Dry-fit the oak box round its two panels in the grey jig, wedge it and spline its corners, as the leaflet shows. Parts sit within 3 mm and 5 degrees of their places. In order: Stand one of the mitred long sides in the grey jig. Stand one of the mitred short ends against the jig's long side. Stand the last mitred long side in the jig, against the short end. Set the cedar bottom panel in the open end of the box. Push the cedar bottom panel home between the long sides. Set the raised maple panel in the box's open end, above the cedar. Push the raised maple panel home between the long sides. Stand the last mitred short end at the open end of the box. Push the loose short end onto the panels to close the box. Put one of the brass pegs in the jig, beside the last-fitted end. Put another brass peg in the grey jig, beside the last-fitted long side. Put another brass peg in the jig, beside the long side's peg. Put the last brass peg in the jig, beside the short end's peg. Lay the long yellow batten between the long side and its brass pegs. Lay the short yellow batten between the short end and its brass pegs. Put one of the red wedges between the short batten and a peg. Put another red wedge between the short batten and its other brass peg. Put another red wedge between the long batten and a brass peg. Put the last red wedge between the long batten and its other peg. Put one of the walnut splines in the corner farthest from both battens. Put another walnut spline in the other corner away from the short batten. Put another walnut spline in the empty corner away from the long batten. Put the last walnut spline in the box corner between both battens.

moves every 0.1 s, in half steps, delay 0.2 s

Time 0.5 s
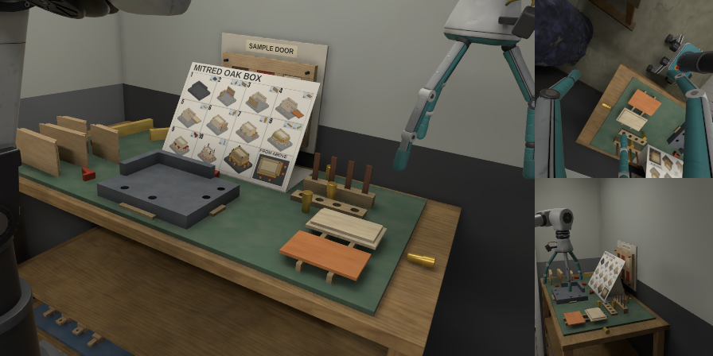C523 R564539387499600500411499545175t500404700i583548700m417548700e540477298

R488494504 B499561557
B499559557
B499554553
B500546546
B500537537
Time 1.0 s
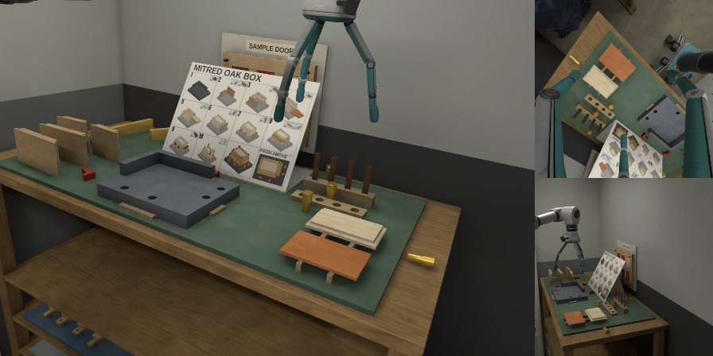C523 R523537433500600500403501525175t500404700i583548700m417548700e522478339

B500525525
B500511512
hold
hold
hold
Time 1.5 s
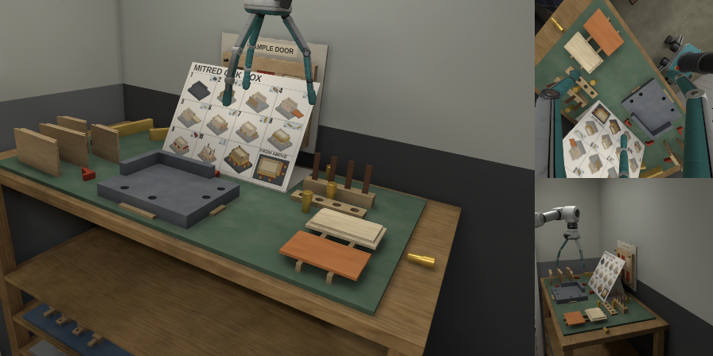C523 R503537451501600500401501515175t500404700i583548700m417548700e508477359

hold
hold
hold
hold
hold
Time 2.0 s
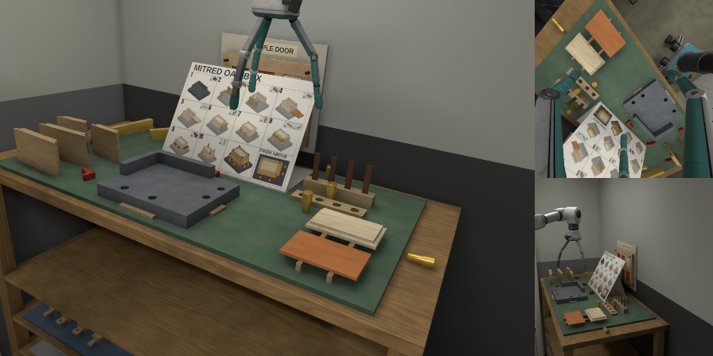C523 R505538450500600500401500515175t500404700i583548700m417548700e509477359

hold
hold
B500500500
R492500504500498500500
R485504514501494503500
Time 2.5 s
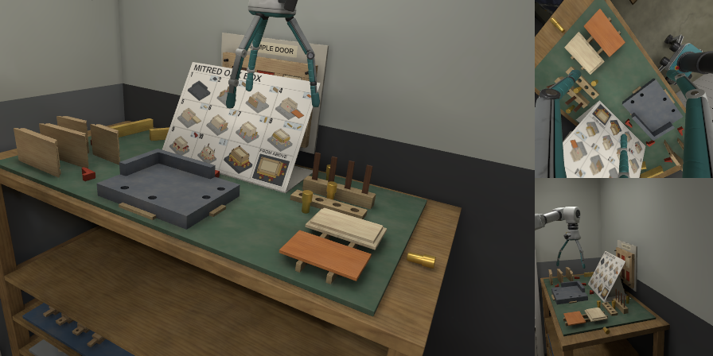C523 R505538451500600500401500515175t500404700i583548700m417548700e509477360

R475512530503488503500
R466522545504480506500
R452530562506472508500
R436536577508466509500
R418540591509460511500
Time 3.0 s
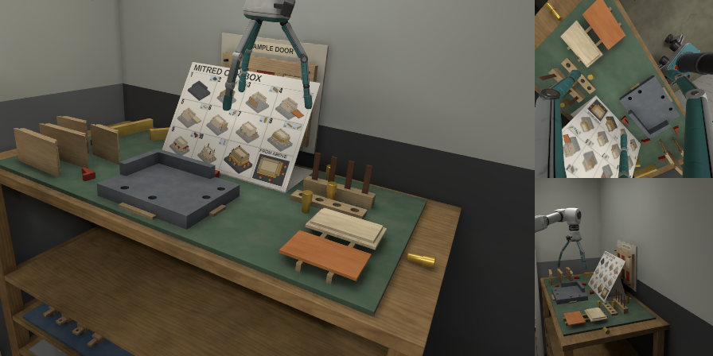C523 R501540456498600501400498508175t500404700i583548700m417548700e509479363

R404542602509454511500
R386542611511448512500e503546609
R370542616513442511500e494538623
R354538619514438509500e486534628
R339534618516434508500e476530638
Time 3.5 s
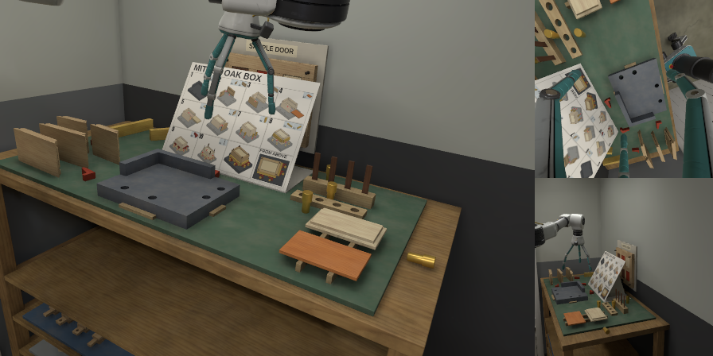C523 R480550478487599505404489473175t500404700i583548700m417548700e511490386

R326530614516430508500e467526641
R315526608518428504500e455524645
R308522597518428502500e445518644
R303518587518428502500e438506637
R306514573519428500500e430500632
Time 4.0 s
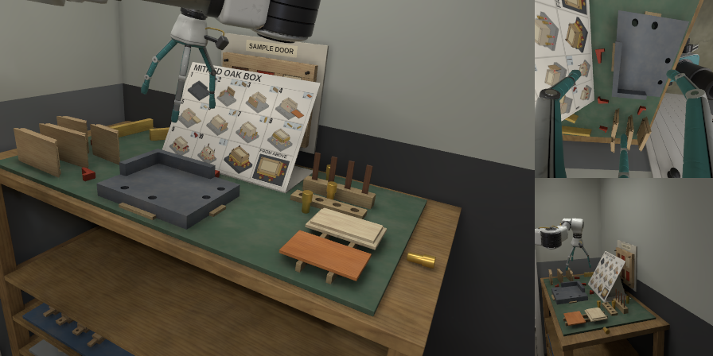C523 R449556500481598507425490434175t500404700i583548700m417548700e506495411

R310510562520430498500e424494624
R317508547518434496500e418490616
R327506536518438496500e418486603
R339506525516442495500e421484589
R355504516516446495500e425484576
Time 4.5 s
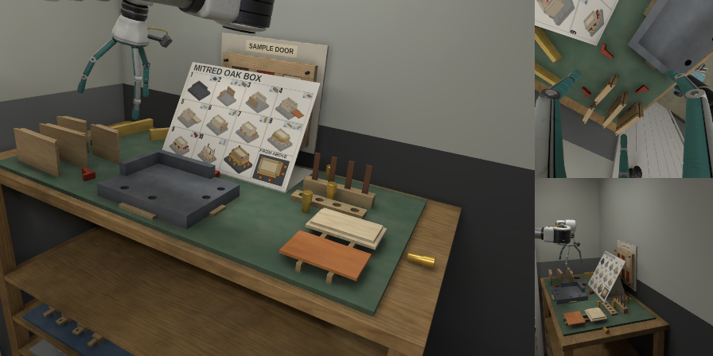C523 R411560514478597508466500406175t500404700i583548700m417548700e491495439

R374504510515452494500e429482567
R393504504513460494500e437484555
R413502500510468495500e450488540
R435500499508474496500e460488531
R456500498505482498500
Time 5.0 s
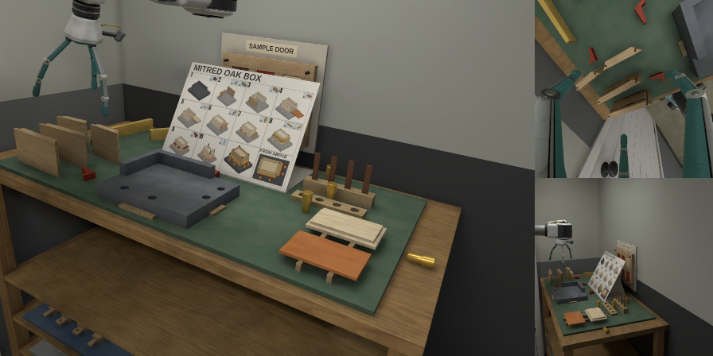C523 R384561518479597510500510401175t500404700i583548700m417548700e475491455

R475500498
R488498498
hold
hold
hold
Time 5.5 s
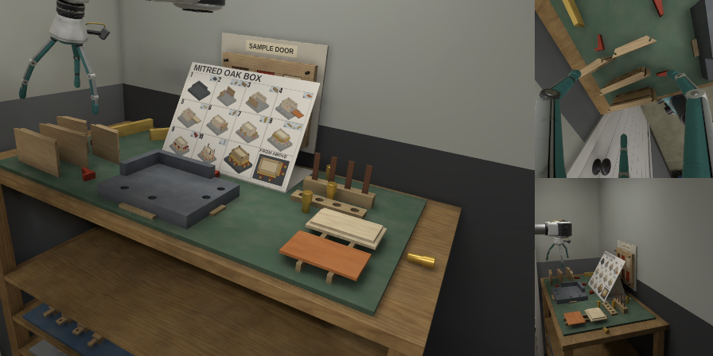C523 R377561518480597511510513401175t500404700i583548700m417548700e469489460

hold
R497498497
R495498496
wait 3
R491508501497512497500t500501500i499500500m501500500
R485522506492526493500t500507500i494497500m506497500
R477540511485544489500t500512500i490494500m510494500
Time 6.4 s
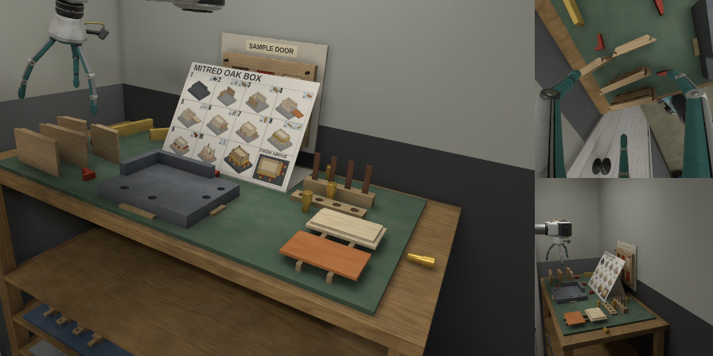C523 R377561517480597511510513401175t500404700i583548700m417548700e469489460

R471552516482556483500t500511500i490494500m510494500
R469558517481564481500t500511500i491494500m509494500
R469560517484564480500t500511500i491494500m509494500
R474552514487556481500t500511500i491495500m509495500
R480540510491544484500t500511500i490495500m510495500e442512522
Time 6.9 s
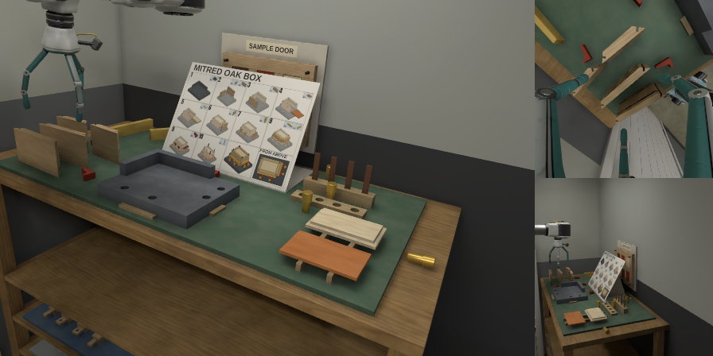C523 R373572520493600504473502404141t500423700i567538700m433538700e455493468

R488524504495528490500t500511500i490495500m510495500e466504512
R493510502t500511500i490495500m510495500
Rt500511500i490494500m510494500
Rt500511500i490494500m510494500
Rt500511500i490494500m510494500
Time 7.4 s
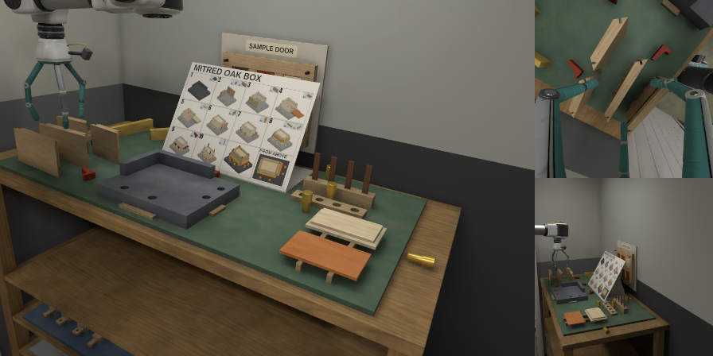C523 R371577522500600500455500411108t500440700i552531700m448531700e447494471

Rt500512500i490494500m510494500
Rt500512500i490494500m510494500
Rt500515500i487492500m513492500
Ri489494500m511494500
hold
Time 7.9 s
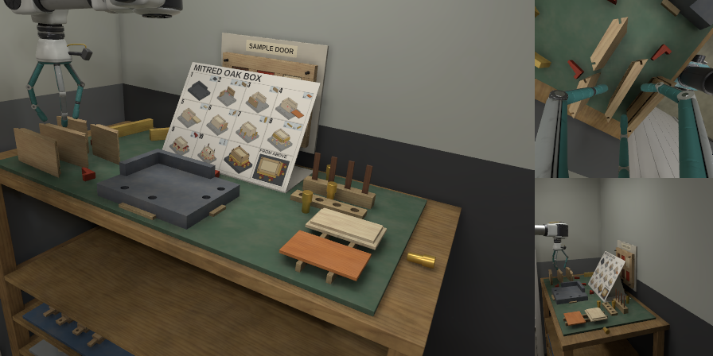C523 R371577522500600500454500411069t500460700i536521700m464521700e447494471

hold
hold
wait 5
R497514497
R497532497
R499552497
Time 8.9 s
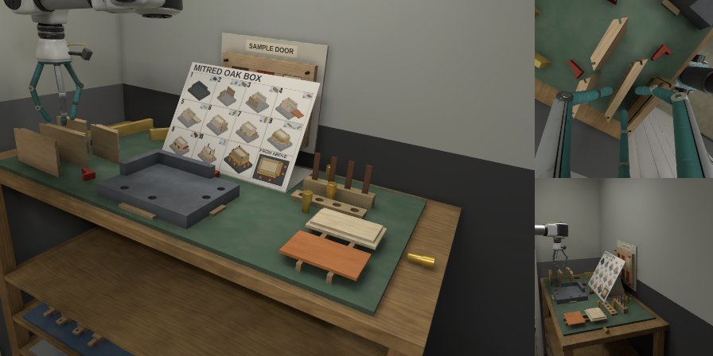C523 R371577522500600500455500411050t500469700i527516700m473516700e447494471

R498560499
R496558499
R496550499
R497534497
R499516497
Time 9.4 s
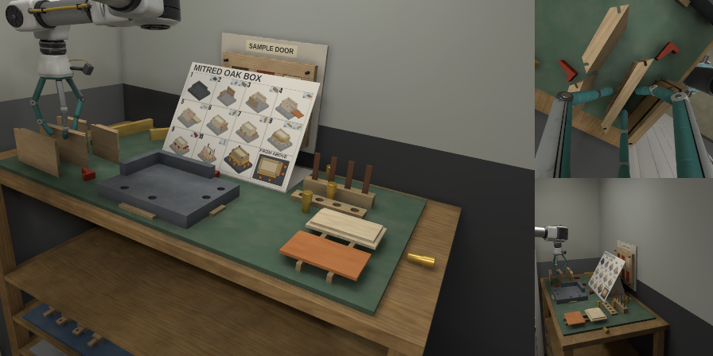C523 R371588522500600500455500411050t500469700i527516700m473516700e446499470

hold
hold
hold
Rt500511500i490494500m510494500
hold
Rt500511500
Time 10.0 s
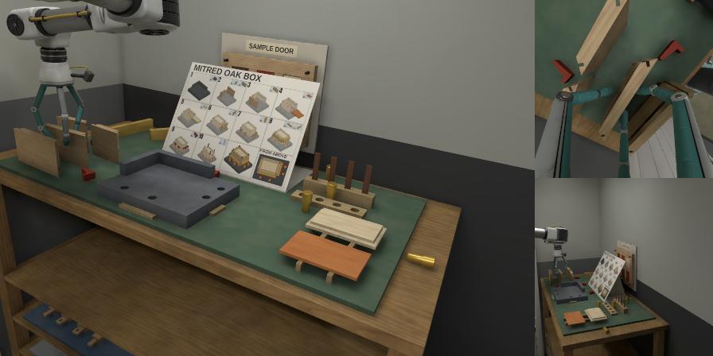C523 R371591522500600500455500411050t500469700i527516700m473516700e446502470

Rt500507500
hold
Rt500508498i499498499m501498499
Rt500509497m501497498
Rt500511497i499496498m502495498
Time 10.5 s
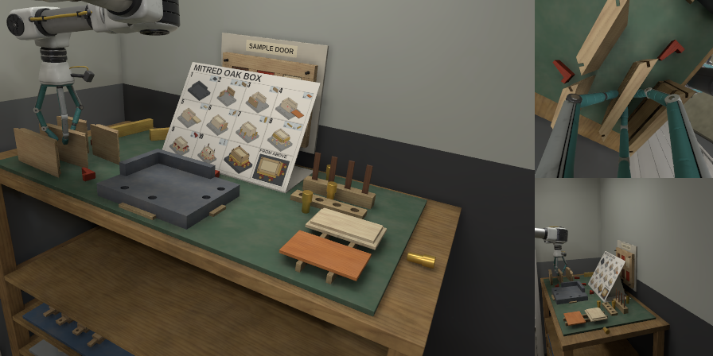C523 R371591522500600500455500411027t500482700i518511700m482511700e446502470

Rt500511497i498494498m502494498
Rt500511497i498492498m503492499
Ri498490499m503490499
hold
hold
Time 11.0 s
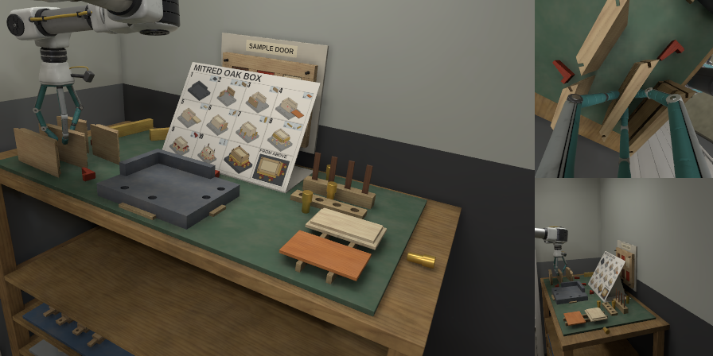C523 R371591522500600500455500411026t500484700i518512699m483512699e446502470

hold
R498474499
R502450494500506500500
R516438478500528500500e532464494
R535442459500554500500
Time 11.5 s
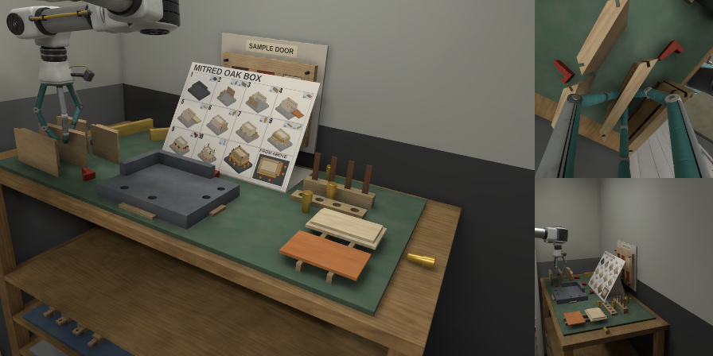C523 R371590522500600500454500411025t500484700i518510700m483511700e446501470

R551454443500574500500
R560462436500586500500
R563466433500590500500
R563468433500594500500
R562470430498594499500
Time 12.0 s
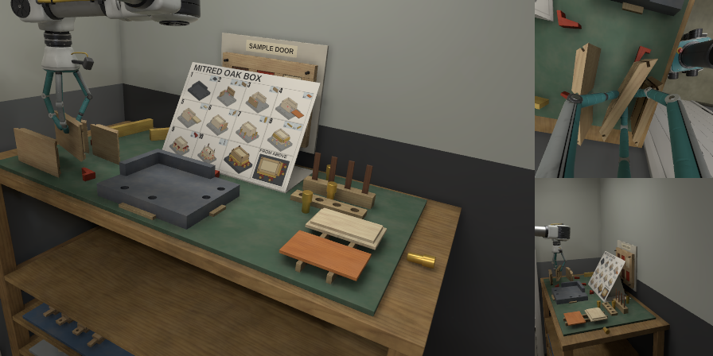C523 R380580513500600501422500437025t500483700i518510700m483511700e456496466

R562472430497594501500e576492450
R563472433497594501500e575488447
R566470436498594499500
R570470444498594499500
R574470451498594499500
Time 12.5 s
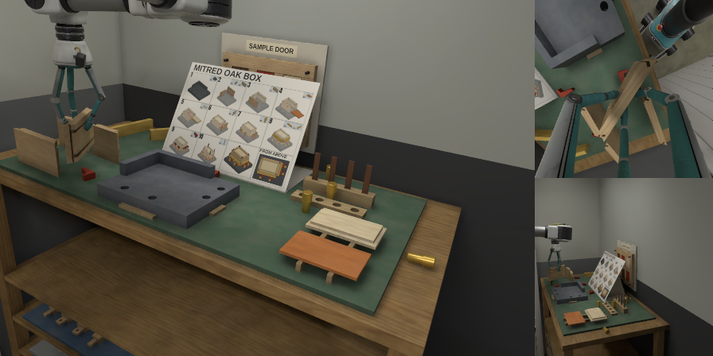C523 R393575500499600500400499497025t500483700i518510700m483511700e472495457

R578470463500594500500
R584470471498594499500
R591472482498592499500
R596470492498592499500e558484429
R601470501500592500500e554482428
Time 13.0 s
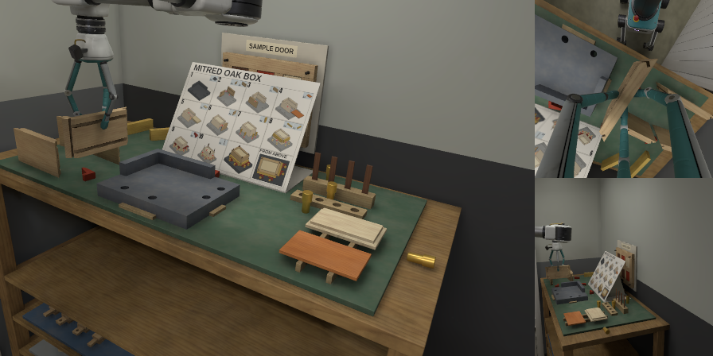C523 R409569491500600500419500559025t500483700i518510700m483511700e486493445

R604470506501594498500e552480427
R607470509501594498500e544480433
R606470511499594497500
R606470511498594499500
R606474511500592500500
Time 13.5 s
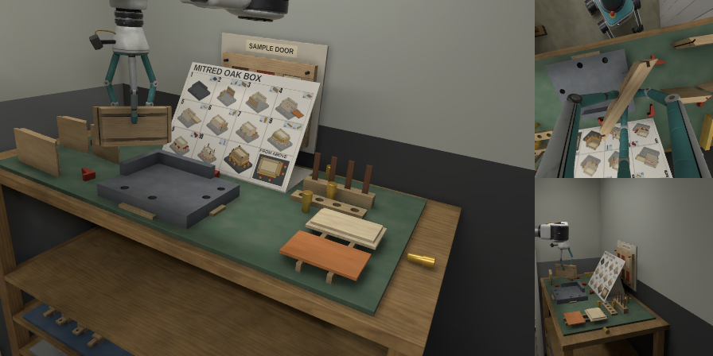C523 R430564492500600500472500596025t500483700i518510700m483511700e497490431

R606494511500592500500
R601520509501586498500
R580560508501568498500
R553588505501548498500
R529594501
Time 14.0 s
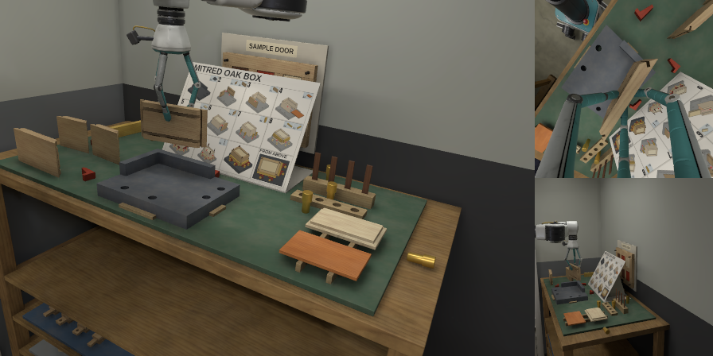C523 R452563495499600500534500594025t500483700i518510700m483511700e503489419

R511580499e499526496
R501550498e502510494
Re501502498
hold
hold
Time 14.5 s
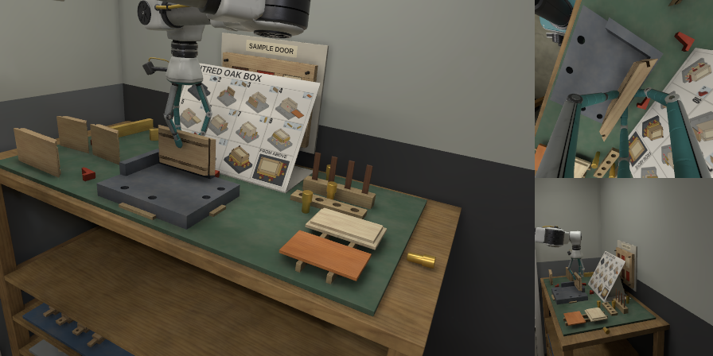C523 R457579495500600500548500588025t500483700i518510700m483511700e503494417

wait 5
R495502502499502502500
R494510506
R492514510497502501500
R492514512
R492510510
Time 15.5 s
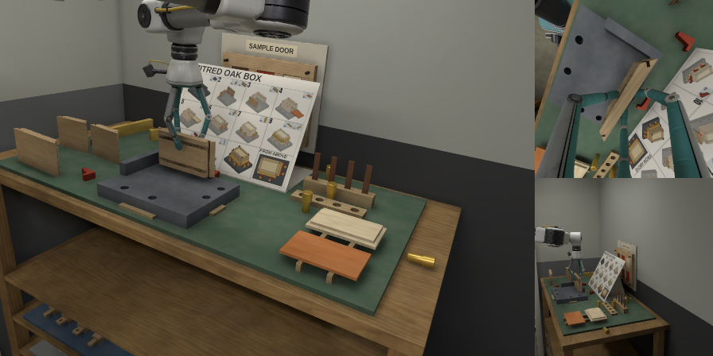C523 R457580496499600500549500587025t500483700i518510700m483511700e503494418

hold
R497500503
hold
hold
hold
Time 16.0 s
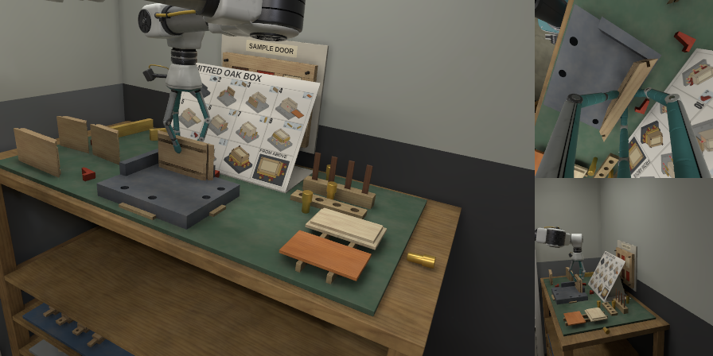C523 R456583498499600499549501587025t500483700i518510700m483511700e502496420

R497498497t500501500i499500500m500499500
Rt500501500i500501500m500501500
Rt500499500i501500500m499500500
R498494499i502500500m498500500
R498474499t500498500i503500500m498500500
R496446499t500498500i503501500m497501500
R494416500500496500500t500490499i507504500m493503500
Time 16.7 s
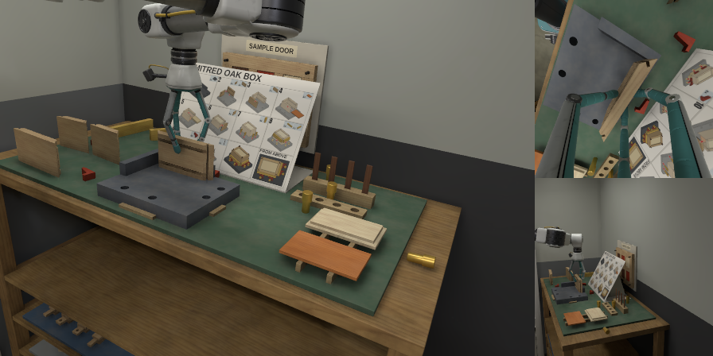C523 R456583498499600499549501587028t500481701i518512700m482512700e502496420

R487400502500488500500t500490499
R471424511500462500500t500494499i503502499m497502499
R454460522500438500500
R442490529500418500500e474498550
R434504532500410500500e471500554
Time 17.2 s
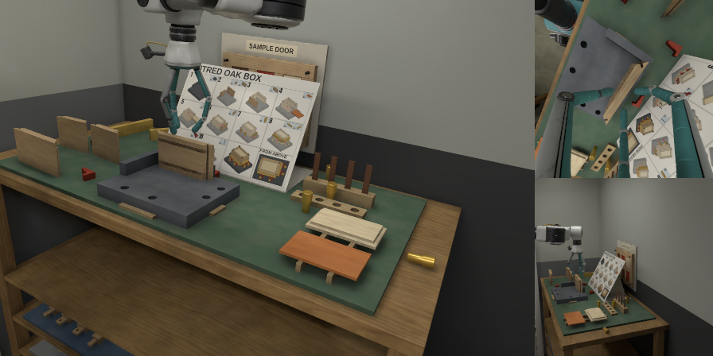C523 R455569499499600499543501590046t500471700i526515700m475515700e502491421

R432506532500406500500e469500555
R432508532502406501500e467502554
R431508534502406501500
R433510534502406501500
R434510532502406501500
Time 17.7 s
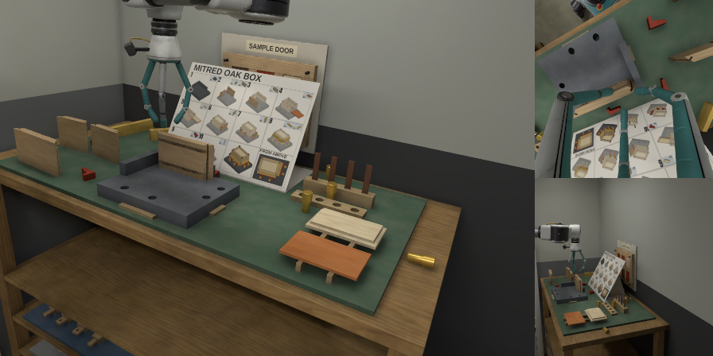C523 R441569506500600499477501597045t500471699i525515699m475515699e495491434

R434510532502406501500
R432508532502404501500
R432508532502404501500
R431508534500404500500e457502547
R432510532500406500500e455502546
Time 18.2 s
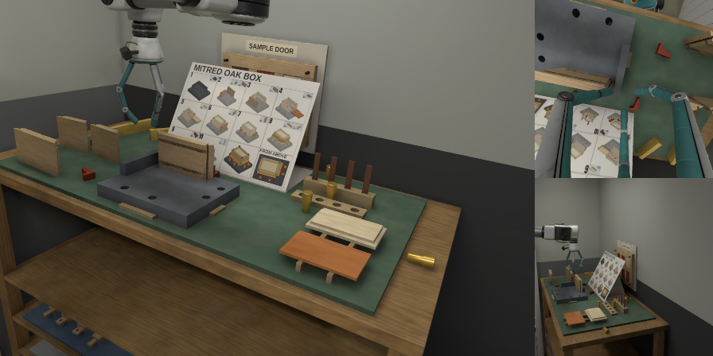C523 R430571512500600499427500568045t500471699i525515699m475515699e488493442

R431508534502406501500e453502545
R434508532502406501500e454502541
R434508532502406501500e449502544
R434510532502404501500
R431510534502404501500
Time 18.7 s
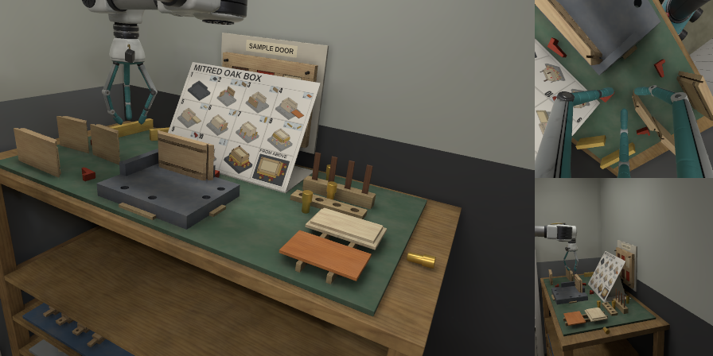C523 R416574520500600499400500508045t500471699i525515699m475515699e478493452

R431510534502406501500
R434508532502408501500
R437508529502412501500
R447506524502424501500e452502530
R457504519501440498500e464498519
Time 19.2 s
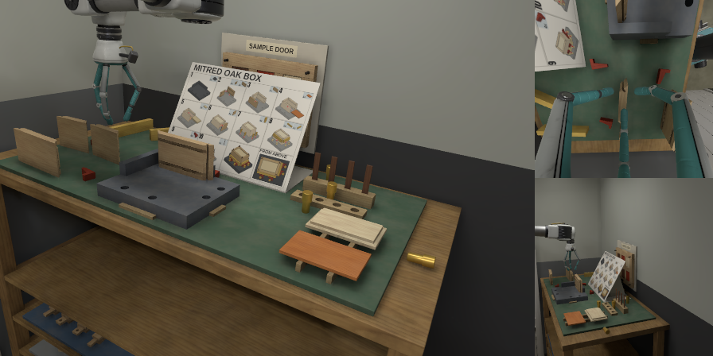C523 R403576527499600500416499445045t500471699i525515699m475515699e467494461

R473502512501462498500e474496514
hold
hold
hold
hold
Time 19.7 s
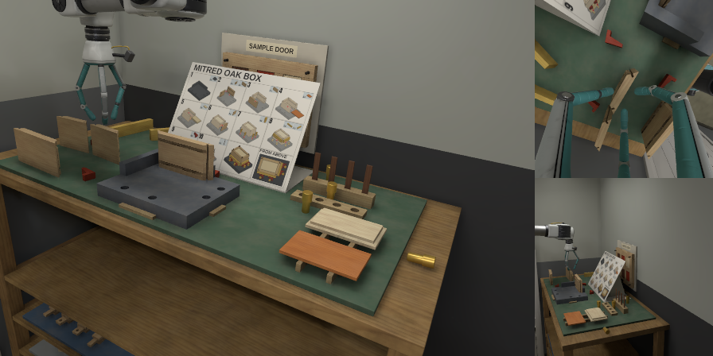C523 R396577531500600500444500417045t500471699i525515699m475515699e459494465

hold
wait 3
R497514497
R497532497
R499550497
R498560499
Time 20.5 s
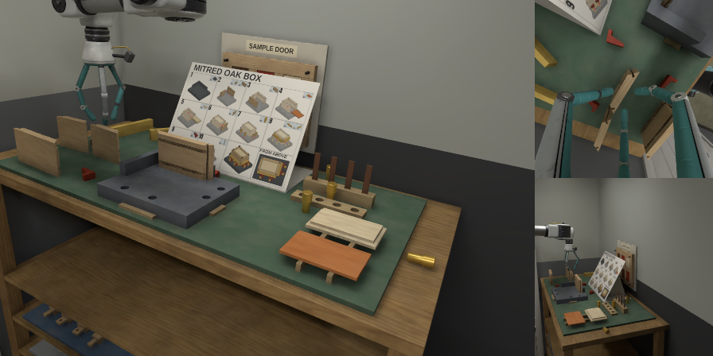C523 R396578531500600500444500417045t500471699i525515699m475515699e459494465

R498558499502500501500
R498550499
R498532499
hold
hold
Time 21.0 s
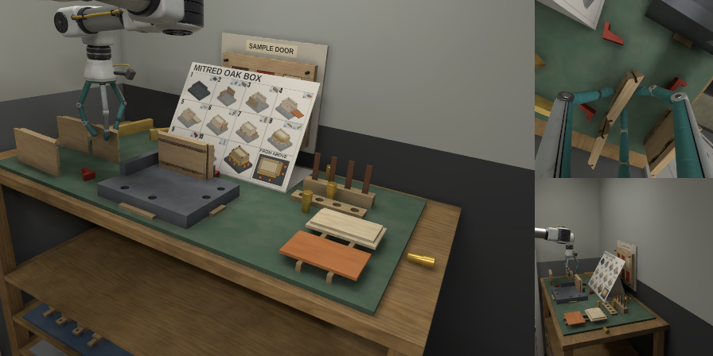C523 R396590531500600500444500417045t500471699i525515699m475515699e458500465

hold
hold
Rt500510500i492495500m508495500
hold
Rt500510500
Rt500505500
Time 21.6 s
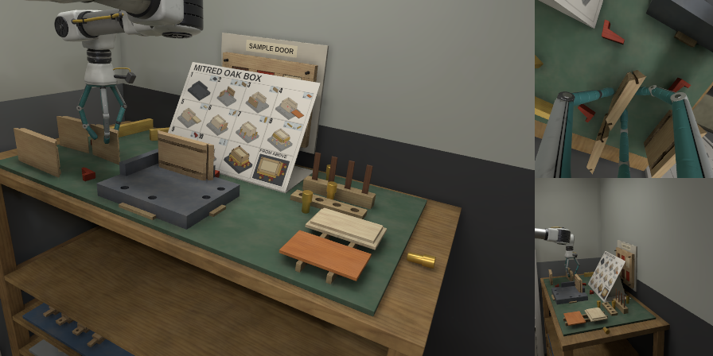C523 R396591531500600500444500417040t500474699i523514699m477514699e458502465

Rt500507500i498499501
Rt500509499m501498500
Rt500510498i497496500m501496500
Rt500510497i497494499m502494500
Rt500510497i497491498m503492500
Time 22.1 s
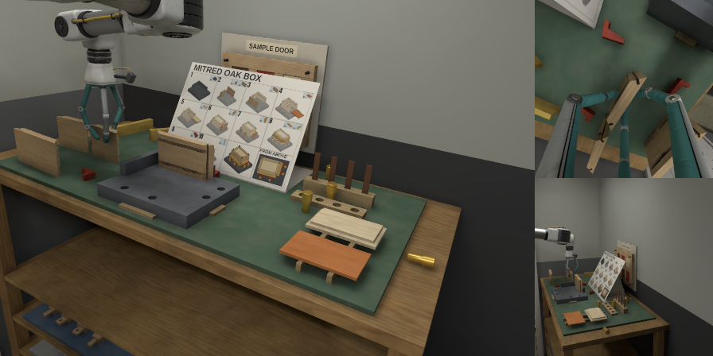C523 R396591531500600500444500417027t500484700i518512700m482512700e458502465

Rt500510496i497489497m503490499
hold
hold
hold
R506480487500512500500
